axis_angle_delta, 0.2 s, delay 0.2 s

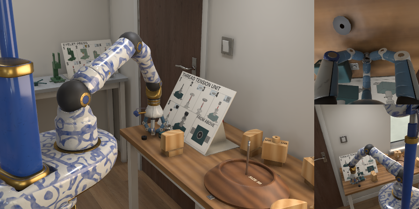R 605 85 6, 0 0 -100, 86 51 0, 16, tips 0 -16 133, 14 8 133, -14 8 133. Base. Camera -722 -927 719, 76 57 -32, 60 -80 0

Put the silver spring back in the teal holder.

position: 0.0 0.0 2.7; gripper: 0.1; thumb: 0.0 0.1 -0.2; index: -0.2 -0.1 -0.3; middle: 0.2 -0.1 -0.3
base: 0.0 0.0 0.0
